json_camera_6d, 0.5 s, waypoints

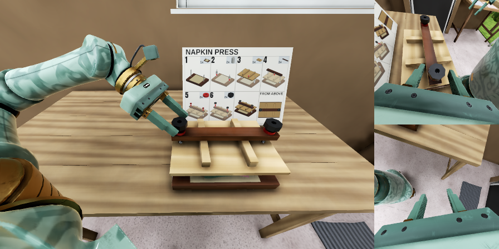R 393 231 53, -2 40 91, 86 -46 22, 50. L -23 -7 310, 75 63 20, -33 62 -71, 58. Base. Head 34 41. Camera 357, 0 -75 -66
{"right": {"position": [0.393, 0.231, 0.053], "rotation": [-0.508, -0.791, 0.341, 0.861, -0.459, 0.217], "gripper": 0.050}, "left": {"position": [-0.023, -0.007, 0.310], "rotation": [0.573, -0.468, -0.672, -0.333, 0.617, -0.713], "gripper": 0.058}, "base": [0.000, 0.000, 0.000], "head": [0.601, 0.720]}

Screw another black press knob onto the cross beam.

{"right": {"position": [0.393, 0.231, 0.053], "rotation": [-0.508, -0.791, 0.341, 0.861, -0.459, 0.218], "gripper": 0.050}, "left": {"position": [-0.023, -0.007, 0.310], "rotation": [0.609, -0.481, -0.630, -0.291, 0.603, -0.742], "gripper": 0.058}, "base": [0.000, 0.000, 0.000], "head": [0.598, 0.721]}
